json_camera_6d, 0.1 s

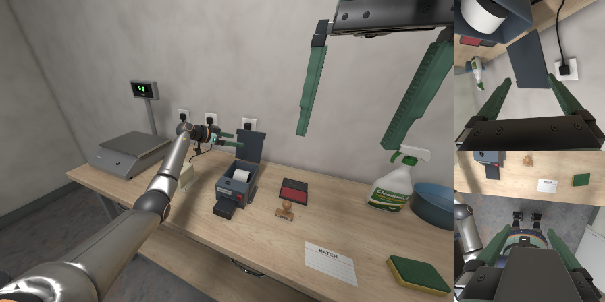R 141 -24 195, 0 88 48, 91 20 -37, 80. L 39 -47 714, 83 11 55, -43 -49 76, 80. Camera 508, 0 -88 -48
{"right": {"position": [0.141, -0.024, 0.195], "rotation": [0.424, -0.436, 0.794, 0.906, 0.204, -0.371], "gripper": 0.080}, "left": {"position": [0.039, -0.047, 0.714], "rotation": [-0.349, 0.866, 0.359, -0.433, -0.489, 0.757], "gripper": 0.080}}

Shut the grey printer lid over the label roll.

{"right": {"position": [0.141, -0.024, 0.195], "rotation": [0.424, -0.436, 0.794, 0.906, 0.204, -0.371], "gripper": 0.080}, "left": {"position": [0.041, -0.069, 0.725], "rotation": [-0.185, 0.928, 0.324, -0.527, -0.372, 0.764], "gripper": 0.080}}
